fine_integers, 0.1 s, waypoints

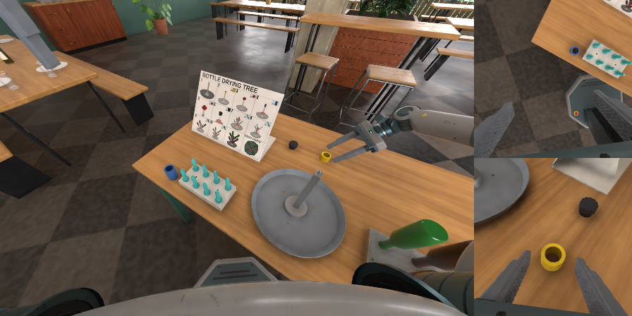R 571 -471 45, 8 66 -74, 99 -12 -1, 72. L 447 357 481, 0 0 -100, 0 -100 0, 128. Base. Camera 131 -7 578, 64 -4 -77, -7 -100 0
57080,-47111,4477,-19190,-16896,-7296,7194,44709,35685,48088,-31416,-15,27,12800,0,0,0

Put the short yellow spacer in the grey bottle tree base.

57332,-45067,2502,-19189,-16944,-7386,7194,44697,35757,48071,-31424,-16,11,12800,17,-12,7
